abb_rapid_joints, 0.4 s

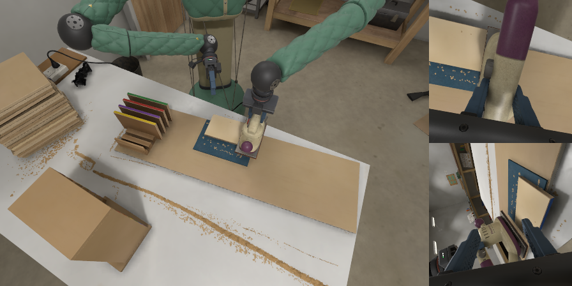R joints 86 33 -119 136 -1 -97 23, 634 -49 958, 93 3 -37, -37 0 -93, 65. L joints 94 34 -101 95 -88 81 -145, 826 101 990, 0 0 -100, 43 90 0, 34. Torso joints 716. Base. Camera 1306 -75 1669, -49 1 -87, 8 100 -3
T_ROB_R: MoveAbsJ [85.6,33.5,-118.5,135.7,-0.6,-97.1,23.2], vmax, fine, tool0;
T_ROB_R: g_MoveTo 64.9;
T_ROB_L: MoveAbsJ [93.6,33.7,-101.2,95.0,-88.3,80.6,-144.6], vmax, fine, tool0;
T_ROB_L: g_MoveTo 34.4;
Set_torso [716.0];
Set_base [0.0,0.0,0.0];

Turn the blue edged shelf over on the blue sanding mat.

T_ROB_R: MoveAbsJ [80.3,25.7,-113.2,132.6,6.5,-112.3,27.2], vmax, fine, tool0;
T_ROB_R: g_MoveTo 77.9;
T_ROB_L: MoveAbsJ [93.8,36.4,-101.1,91.2,-87.8,81.1,-150.9], vmax, fine, tool0;
T_ROB_L: g_MoveTo 24.4;
Set_torso [717.5];
Set_base [-0.1,0.0,0.0];
